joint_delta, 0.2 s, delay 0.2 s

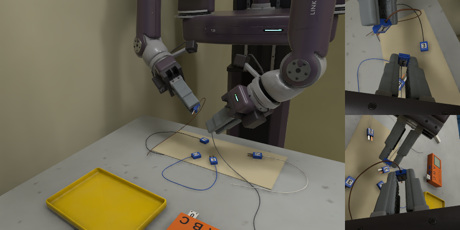R joints 10 3 97 70 103 56 -51, 392 -67 123, 43 74 -52, 64 16 75, 15. L joints -5 59 15 101 -95 -48 152, 399 -8 79, -8 -73 -68, -78 46 -41, 15. Torso joints 800. Camera 924 159 356, -81 -43 -41, -44 89 -6

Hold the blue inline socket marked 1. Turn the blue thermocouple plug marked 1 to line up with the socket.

R443352495635573499742485 L500421482558464494553485 T451
